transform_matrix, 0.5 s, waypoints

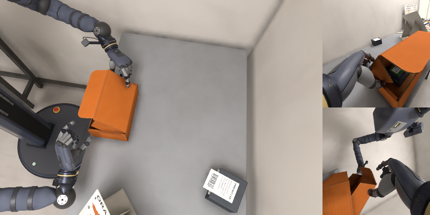R 424 -112 959, 35 92 -16, -66 37 65, 47, tips 15 4 124, 15 89 125, 6 44 75, -9 41 66, -22 39 60. L 499 149 909, 11 -56 -82, -86 36 -36, 44, tips 18 -7 125, 15 -90 125, 6 -43 73, -10 -40 66, -21 -39 59. Base. Camera 739 -309 1732, -5 41 -91, 98 18 2
right matrix: -0.663 -0.663 0.348 0.424 0.118 0.366 0.923 -0.112 -0.740 0.653 -0.165 0.959; gripper: 0.047; thumb: 0.015 0.004 0.124; index: 0.015 0.089 0.125; middle: 0.006 0.044 0.075; ring: -0.009 0.041 0.066; little: -0.022 0.039 0.060
left matrix: -0.504 -0.857 0.108 0.499 -0.741 0.364 -0.564 0.149 0.444 -0.364 -0.819 0.909; gripper: 0.044; thumb: 0.018 -0.007 0.125; index: 0.015 -0.090 0.125; middle: 0.006 -0.043 0.073; ring: -0.010 -0.040 0.066; little: -0.021 -0.039 0.059
base: 0.000 0.000 0.000

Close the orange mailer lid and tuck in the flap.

right matrix: -0.664 -0.662 0.348 0.426 0.117 0.367 0.923 -0.112 -0.739 0.654 -0.166 0.959; gripper: 0.048; index: 0.015 0.090 0.125; middle: 0.007 0.044 0.075; little: -0.021 0.039 0.060
left matrix: -0.508 -0.854 0.112 0.498 -0.739 0.366 -0.566 0.147 0.442 -0.370 -0.817 0.900; gripper: 0.043; thumb: 0.015 -0.008 0.125; index: 0.015 -0.088 0.125; middle: 0.006 -0.043 0.070; ring: -0.010 -0.041 0.062; little: -0.021 -0.040 0.056
